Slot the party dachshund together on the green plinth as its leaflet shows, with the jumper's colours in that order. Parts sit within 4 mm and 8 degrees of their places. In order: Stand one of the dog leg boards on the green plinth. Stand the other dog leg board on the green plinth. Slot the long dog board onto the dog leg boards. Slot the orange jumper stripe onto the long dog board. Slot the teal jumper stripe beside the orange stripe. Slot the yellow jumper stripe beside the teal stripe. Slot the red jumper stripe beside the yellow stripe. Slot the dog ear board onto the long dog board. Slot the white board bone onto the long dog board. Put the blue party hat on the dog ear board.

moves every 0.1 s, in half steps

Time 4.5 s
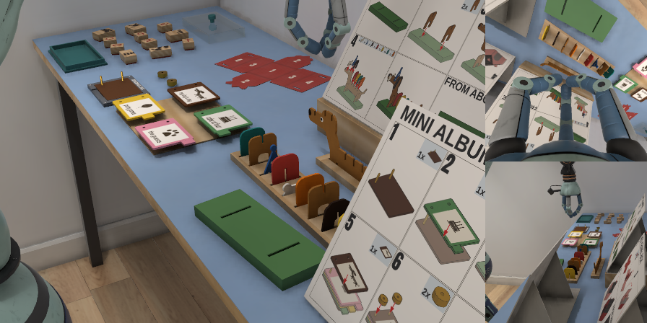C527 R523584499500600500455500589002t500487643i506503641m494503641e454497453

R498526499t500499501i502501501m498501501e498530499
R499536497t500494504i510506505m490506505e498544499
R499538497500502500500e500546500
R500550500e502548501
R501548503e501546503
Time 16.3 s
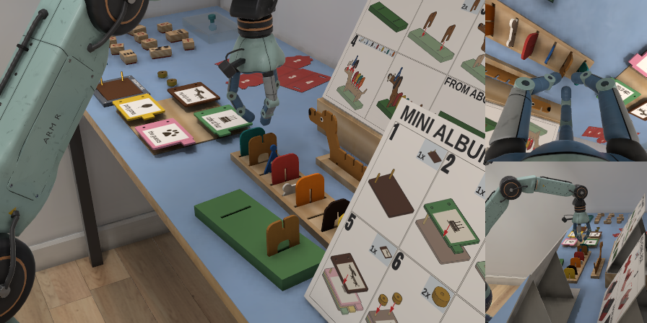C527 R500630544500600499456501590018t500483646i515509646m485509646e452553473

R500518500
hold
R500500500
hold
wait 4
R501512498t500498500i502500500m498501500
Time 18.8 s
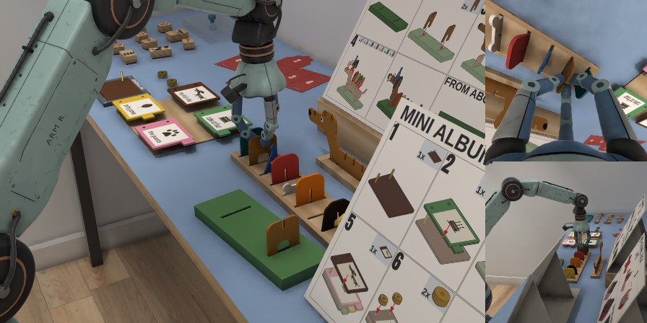C527 R500640543500600500456500590007t500489647i510506647m490506647e453554474

Rt500499500i495497500m500500499
Ri495497500
Rt500502499i496497499m501499499
Rt500510495i490493493m512493494
Rt500518490i481488484m522487486
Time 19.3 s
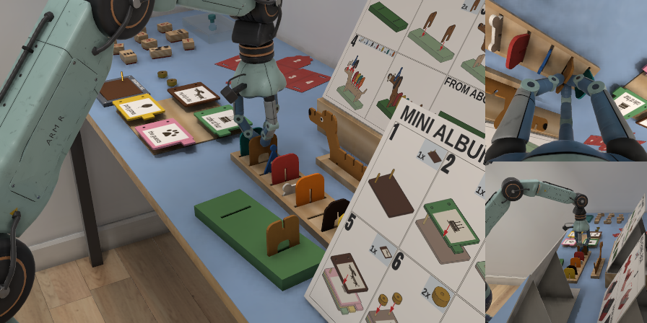C527 R500640543500600500456500590001t500489646i506504647m493504645e453554474

R500498500t500523486i475484477m527484479
R500488500i475485479
R500474500
R499454497
R496438489500498500500
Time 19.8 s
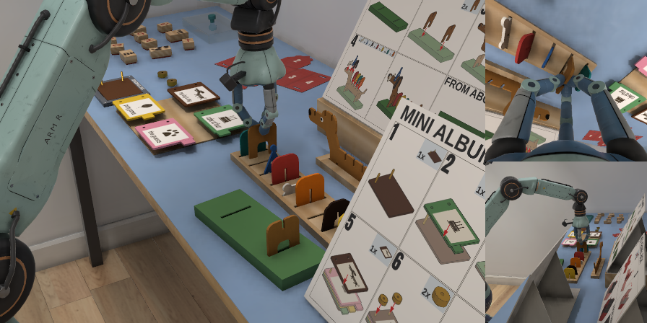C527 R500633543500600500456500590000t500490646i505504646m495504645e452553473

R491430467500496500500
R484434444500494500500
R478452421500494500500
R473472408500494500500
R473490403497494501500
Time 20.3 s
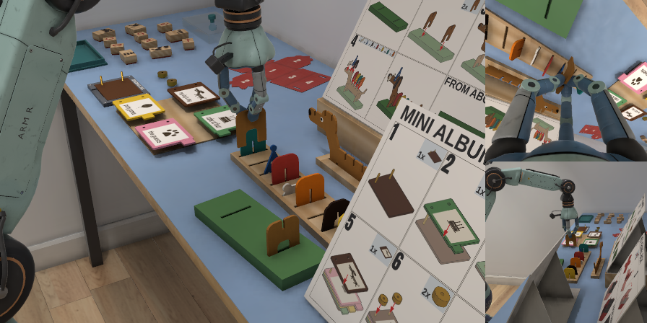C527 R494620524501600501451500587000t500490646i505504646m495504645e444541458

R472502400497494501500
R473516403497494501500
R475526408497494501500
R481544429499494502500
R486556454500496500500
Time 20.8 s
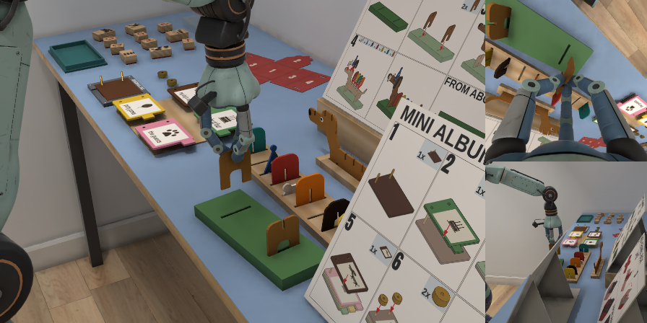C527 R488628500500600501446499584000t500490646i505504646m495504645e433533442

R493552477498498499500
R497540492
R500522500
hold
hold
hold
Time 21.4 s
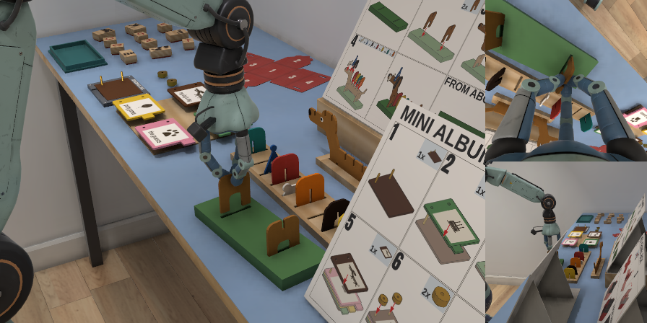C527 R488635498500600500446500584000t500490646i505504646m495504645e434533442

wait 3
R498504499499498497500
R498508499
hold
R500502500498500499500
hold
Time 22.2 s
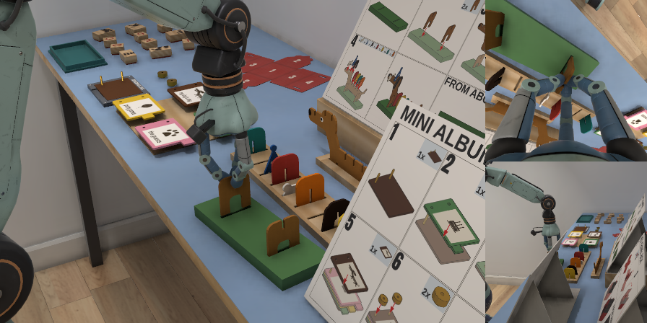C527 R487636498502600499445502583000t500490646i505504646m495504645e434533442

hold
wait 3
R499500497
R499500497501500498500
hold
hold
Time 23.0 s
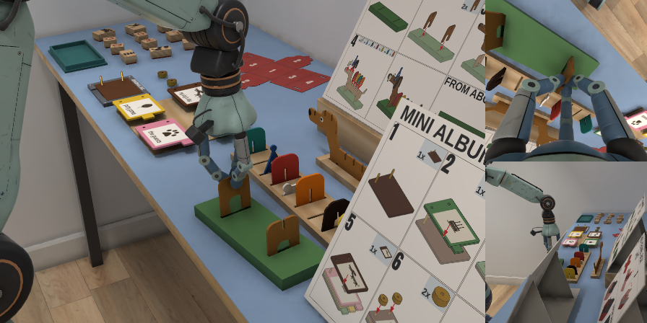C527 R487636498503600499445502583000t500490646i505504646m495504645e434533442

hold
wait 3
R500506500
R500512500
R500514500
R500514500
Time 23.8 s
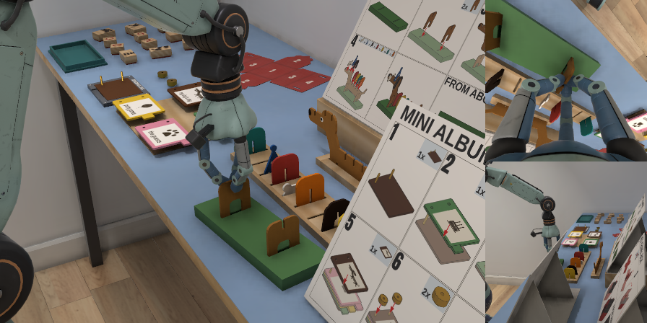C527 R487638498503600499445502583000t500490646i505504646m495504645e434533443

R500510500
R500506500
R500504500
hold
hold
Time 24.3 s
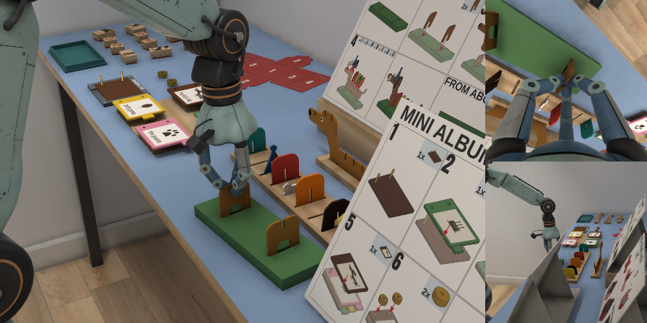C527 R487640498503600499445502584000t500490646i505504646m495504645e435533443

Rt500516491i481488485m519489486
R499500502t500506497i493496496m507496496
R499498502t500499500i501500500m499500500
R499496502t500497500i502501500m497501500
R499494502t500495500i504502500m496502500
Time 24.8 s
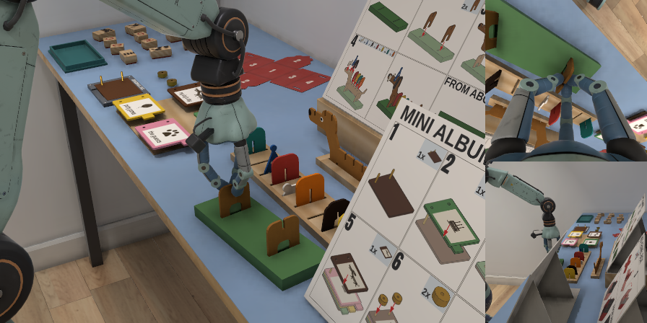C527 R487639498503600499445502584005t500487646i507505646m493505645e435533443

R499492502t500494500i507504500m494503501
R500478500t500494500i507503500m494503501
R500458500500502500500t500498500m495502501
R505442503500512500500
R515438505500524500500m498501500
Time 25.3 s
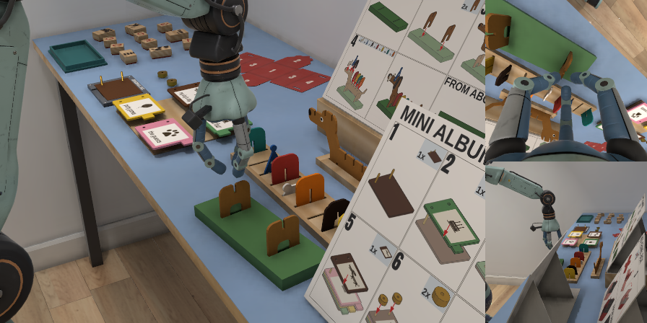C527 R488629499503600499450502587018t500482646i514508646m486508646e432532441

R530450512502530501500t500501500
R541462517502534501500
R546476520500536500500
R548486520500538500500
R546492520500538500500
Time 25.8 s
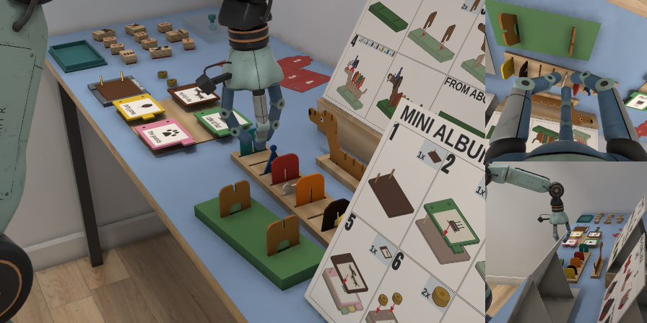C527 R499621504502600499482502598018t500483646i514508646m485509646e437535445

R546494520502536501500
R544496519502536501500
R544498519501538498500
R542500520501536498500
R542502520502536501500
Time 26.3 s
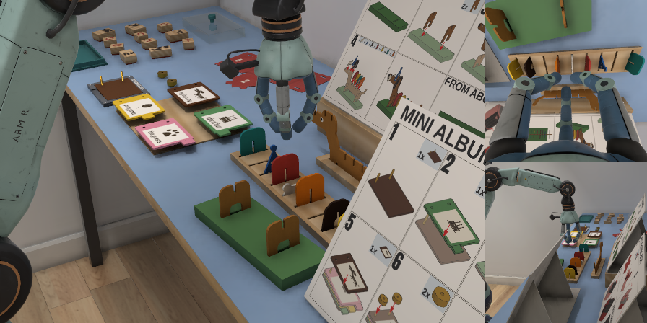C527 R511620509501600499517501599018t500483646i514508646m485509646e446540453

R544502519502536501500
R544504519501536498500
R542504518501538498500
R542506518501536498500
R542508518503536499500
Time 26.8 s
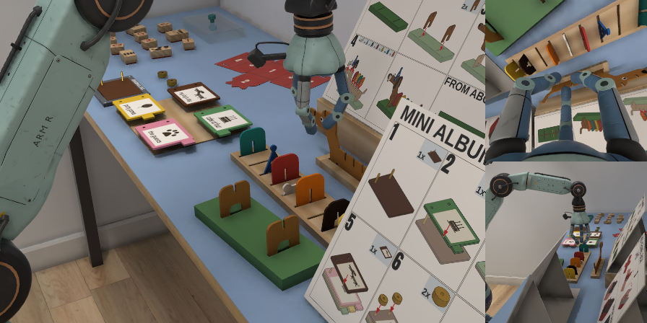C527 R523621515501600499550501587018t500483646i514508646m485509646e456547459

R544508519502538501500
R544510519500536500500
R546516520501536498500
R546520520503536499500
R544526519503536499500
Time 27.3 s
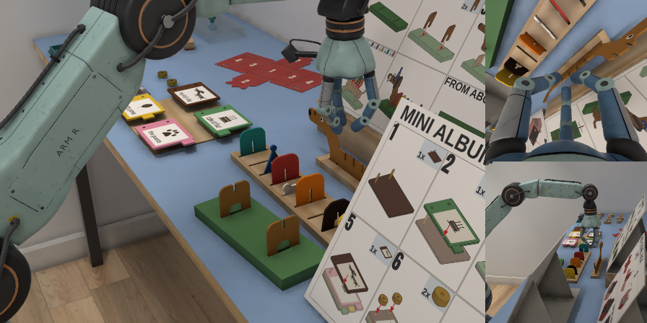C527 R536625520500600500577500564018t500483646i514508646m485509646e466559466

R539538516501538498500
R532548513500536500500
R520546509502524501500
R507538503503512499500
R500522500501504498500
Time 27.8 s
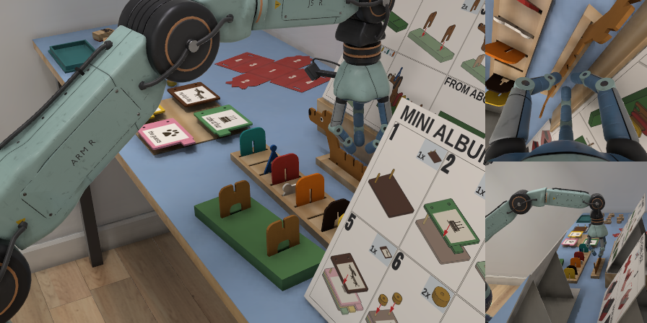C527 R541636523500600500590500544018t500483646i514508646m485509646e473568470

hold
hold
hold
hold
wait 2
R500514500t500498500i502501500m498501500
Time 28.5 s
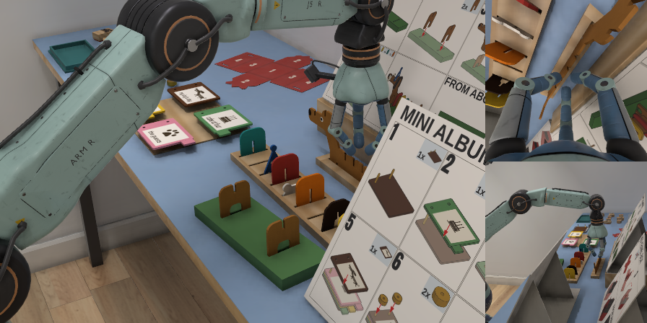C527 R541637523500600500590500545018t500483646i515508646m485509646e472568470

R500528500
R500532500
R502530501
R500524500
R500516500
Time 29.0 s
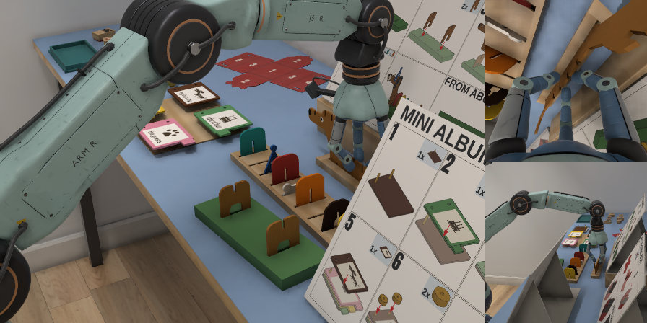C527 R541644523500600500590500544022t500481646i516509646m483510646e473569471

hold
R500502500
hold
hold
Rt500505500i496498500m504498500
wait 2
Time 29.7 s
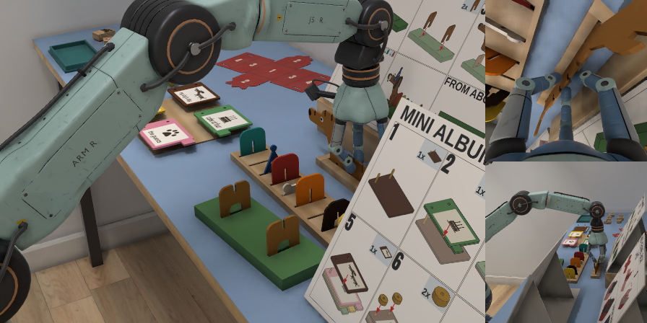C527 R541645523500600500590500545017t500484646i514508646m485509646e473569471

Rt500505500i496498500m504498500
Ri496498500m504498500
Rt500504500i496498500m504498500
Rt500505500i496497500m504497500
Rt500499500i500499500m504497500
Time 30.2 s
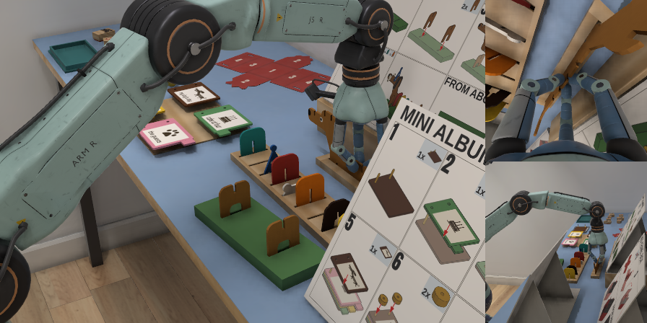C527 R541645523500600500590500545007t500489647i510506647m490506647e473569471

Rt500504498i494496497m505496497
Rt500513492i484490489m515491489
Rt500522487i476486481m522487482
Rt500523486i477485481m522486482
R500498500i479485482
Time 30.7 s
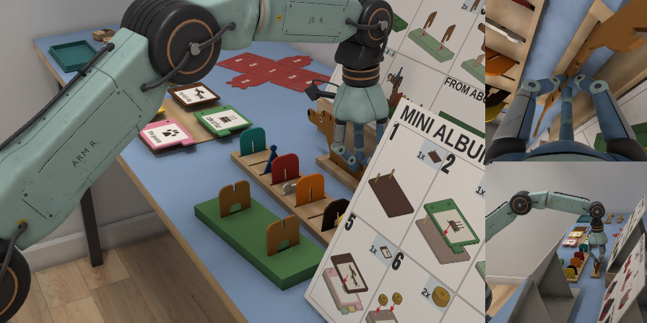C527 R541645523500600500590500545000t500491646i505505645m495505644e473569471

R500488500i479485483
R500474500m520485484
R495456496m521486482
R488442488t500521487i478486482m522486482
R467436471500498500500
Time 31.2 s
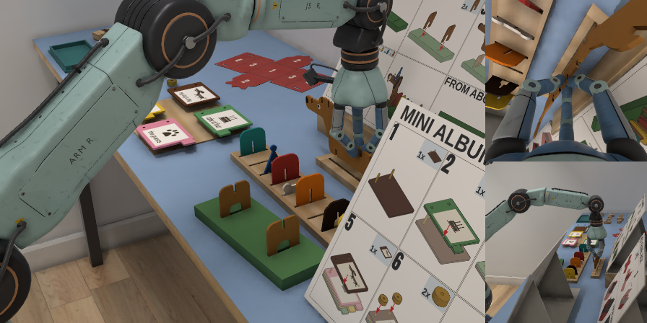C527 R540636522500600500590500545000t500491646i505505645m495505644e471565469

R448440456500496500500i478485481
R437448446500494500500
R431458441499494502500
R426468436499494502500
R424474435499494502500
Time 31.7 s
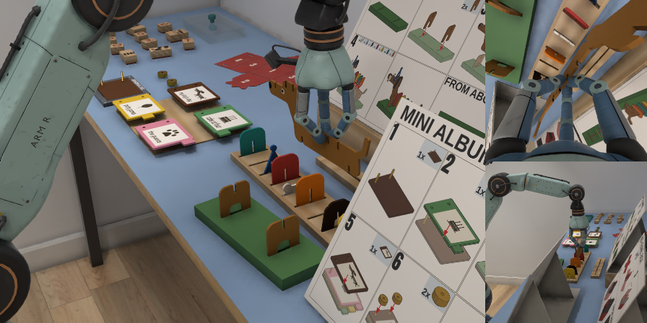C527 R523623507501600501587499549000t500491646i505505645m495505644e454545455

R423478435499494502500
R425480434497494501500
R425486434497494501500
R428494437499496502500
R442508450
